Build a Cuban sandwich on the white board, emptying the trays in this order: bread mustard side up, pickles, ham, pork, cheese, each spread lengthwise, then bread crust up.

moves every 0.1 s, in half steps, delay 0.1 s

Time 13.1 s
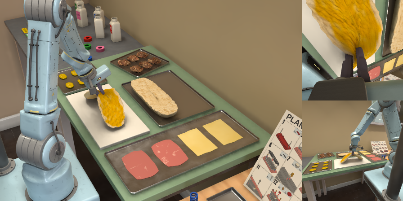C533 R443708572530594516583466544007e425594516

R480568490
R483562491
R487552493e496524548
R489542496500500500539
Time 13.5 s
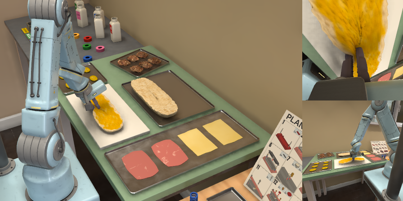C533 R439721570530594516583466544007e424599528

R495524496
hold
hold
hold
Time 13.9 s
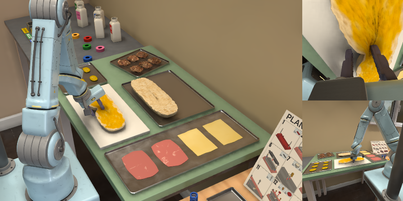C533 R438724570530594516583466544046e423600530

hold
hold
hold
R488488494
R476468488498500504500
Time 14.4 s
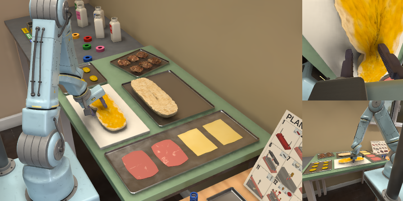C533 R437723570530594516583466544046e423600529

R484454492496500508500
R503454500493500513500
R512454506491500517500
R512454506492500519500
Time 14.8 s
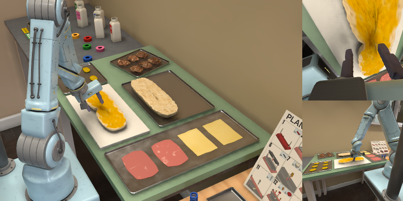C533 R436715569524596512585474545046e427595518

R512454506492500519500
R517448509491500517500
R521442511489500518500
R514460509494498515500
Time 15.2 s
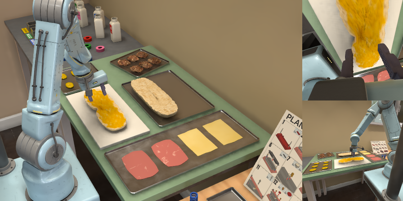C533 R439703570511599505588488546046e433594511

hold
R500498500
hold
hold
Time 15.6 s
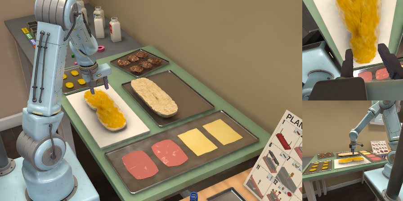C533 R440700571506600504588493547046e434593510

B500507500
B500520500
B500536500
B500547500
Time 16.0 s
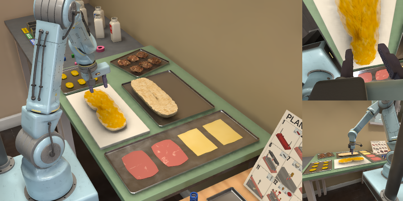C533 R437700578506600504588493547046e430593516

B500551500
B500547500
B500538500
B500523500
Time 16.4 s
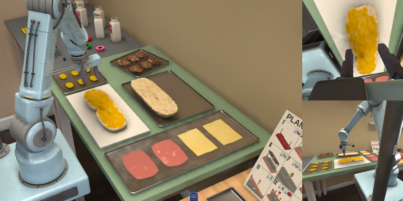C533 R427700596506600503588493547046e421593534

hold
hold
hold
hold
